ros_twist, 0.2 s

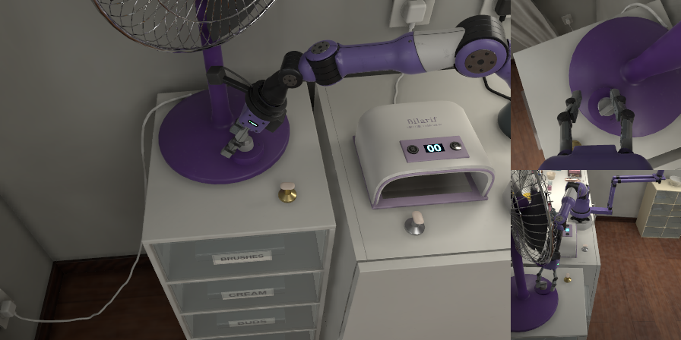R 540 -156 69, 51 -17 -84, -31 -95 0, 46. Camera 502 435 687, 0 -64 -77, -100 6 -5

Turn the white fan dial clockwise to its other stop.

twist: {linear: {x: -0.036, y: -0.008, z: 0.000}, angular: {x: 0.00, y: 0.00, z: 0.00}}
gripper: {position: 0.046}
